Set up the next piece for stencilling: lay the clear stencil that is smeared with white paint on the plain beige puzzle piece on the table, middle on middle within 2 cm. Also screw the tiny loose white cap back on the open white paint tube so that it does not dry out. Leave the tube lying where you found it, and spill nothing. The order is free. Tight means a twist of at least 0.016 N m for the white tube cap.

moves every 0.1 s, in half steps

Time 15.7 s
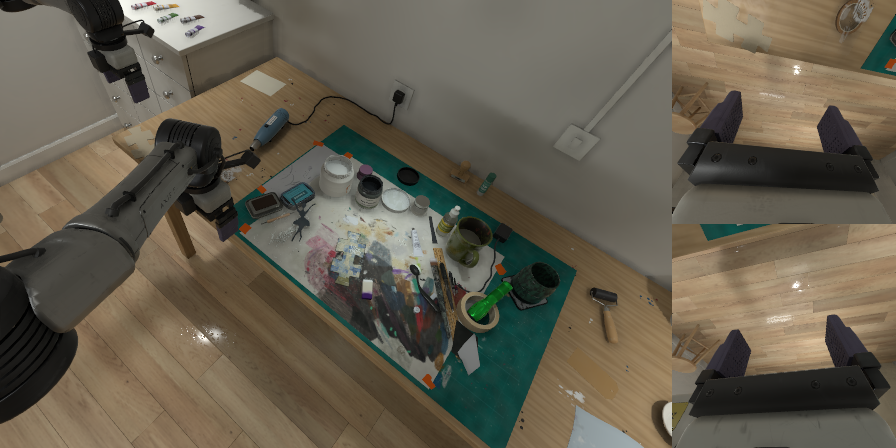C554 R456642351500600500578500437094e436581273 L391641442500600500578500437094e322607484

hold
R500504500 L500504500
R500516500e500516500 L500516500e500516500
R500534500e500534500 L500532500e500534500
R498546499e500544500 L498546499e500544500
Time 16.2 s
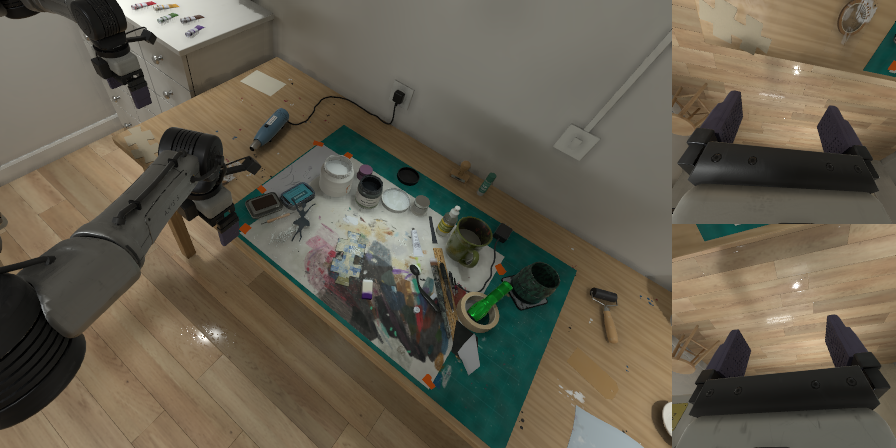C554 R456647351500600500578500437094e436585273 L391646442500600500578500437094e322611484

R500554500e502546501 L500554500e499548502
R500550500e502546501 L500552500e499548502
R500542500e500544500 L500542500e500544500
R500540500e500542500 L500540500e500542500
R500542500e500542500 L500542500e500542500
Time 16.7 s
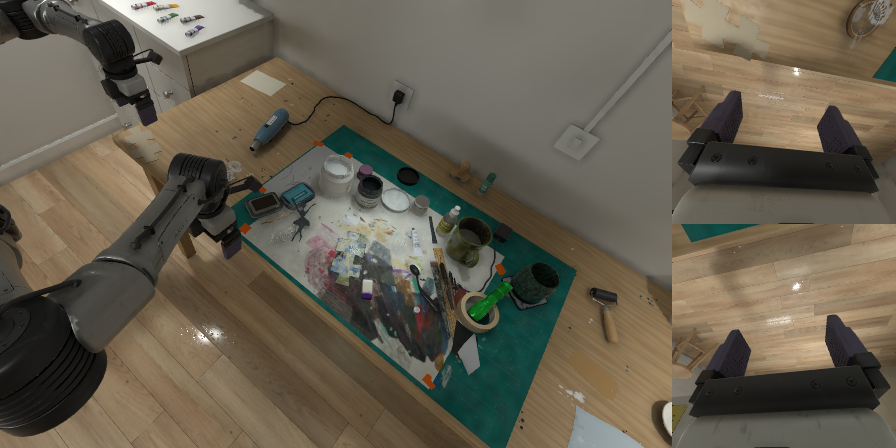C554 R456660351500600500578500437094e436597273 L391659442500600500578500437094e322624484

R500540500e500542500 L500540500e500542500
R500536500e498540499 L500536500e500538500
R500526500e496534500 L500526500e501532498
R500512500 L500512500
hold
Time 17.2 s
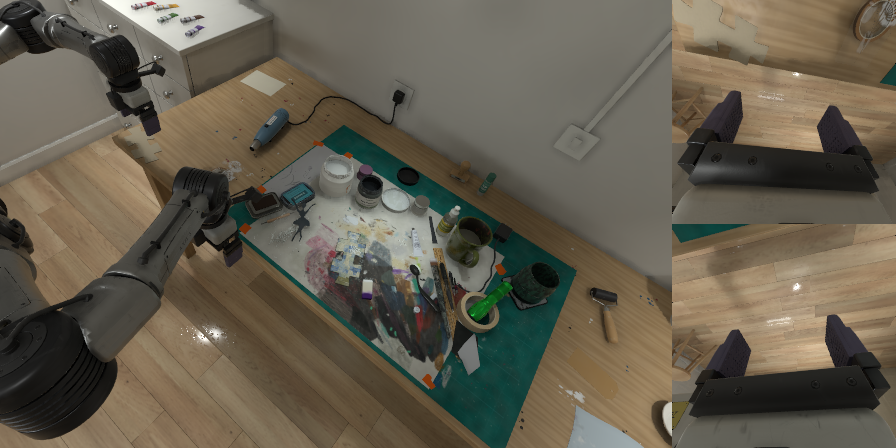C554 R456667351500600500578500437094e436606273 L391666442500600500578500437094e322633484

hold
hold
hold
L511510497
L527520492
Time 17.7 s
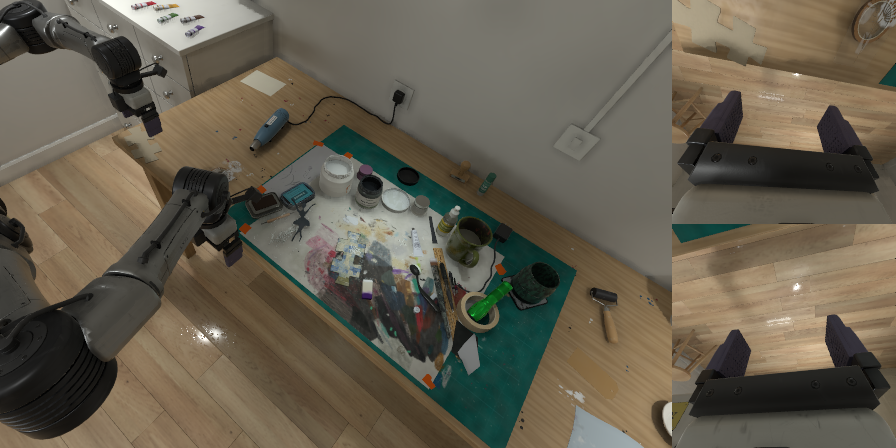C554 R456667351500600500578500437094e436606273 L392667441500600500578500437094e323633484

L549534486
L565544482
L574552480
L579554478
L581556479
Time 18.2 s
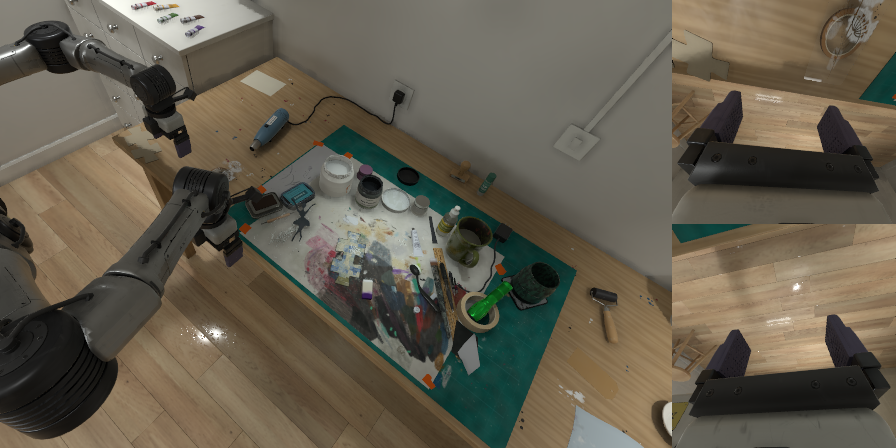C554 R456667351500600500578500437094e436606273 L411680436499600500578500437094e337639475

L579556478
L576556479
L571550480e556518442
L555538485
L535524490
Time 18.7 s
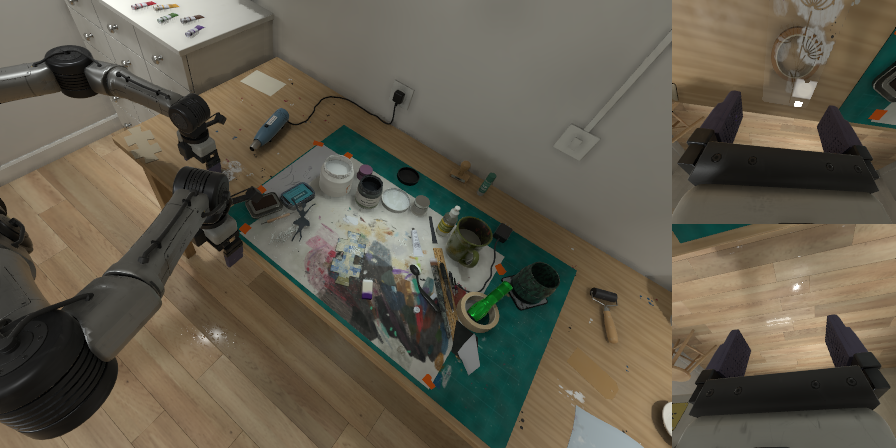C554 R456667351500600500578500437094e436605273 L428693431499600500578500437094e351645460

L518512496
hold
hold
hold
L504508505
L510516510
